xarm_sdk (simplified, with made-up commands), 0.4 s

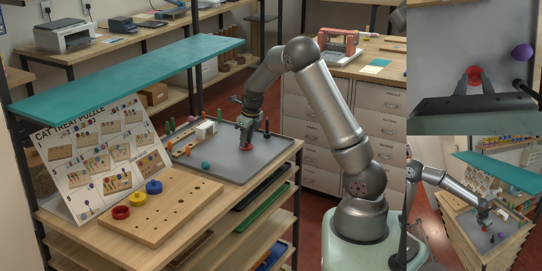R 421 -366 31, 16 -8 -98, -42 -91 1, 30. Base. Camera 192 1165 832, 22 -87 -44, -97 -22 -5
arm.set_servo_cartesian([421.1, -365.8, 31.4, 179.7, -10.2, -24.7])
arm.set_gripper_position(230)
base.move(0.0, 0.0, 0.0)

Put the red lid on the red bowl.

arm.set_servo_cartesian([420.4, -366.2, 35.1, 179.7, -10.2, -24.7])
arm.set_gripper_position(4)
